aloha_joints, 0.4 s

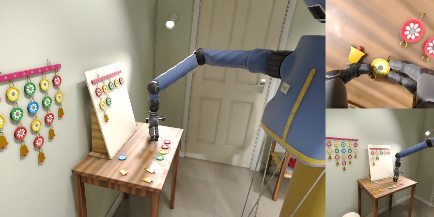R joints 87 60 -114 95 -64 -4 25, 706 -511 5, 0 1 -100, -16 99 1, 39, tips 0 -31 159, 15 31 160, -15 30 160. Torso joints 763. Base. Camera 771 805 720, -9 -93 -35, -100 7 6
[1.520, 1.054, -1.987, 1.660, -1.112, -0.064, 0.434, 0.26, 0.000, -0.031, 0.159, 0.015, 0.031, 0.160, -0.015, 0.030, 0.160, 0.763, 0.000, 0.000, 0.000]

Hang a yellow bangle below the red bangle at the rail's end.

[1.593, 1.094, -1.982, 1.726, -1.155, -0.080, 0.449, 0.16, 0.000, -0.020, 0.154, 0.015, 0.021, 0.156, -0.015, 0.021, 0.157, 0.765, 0.000, 0.000, 0.000]
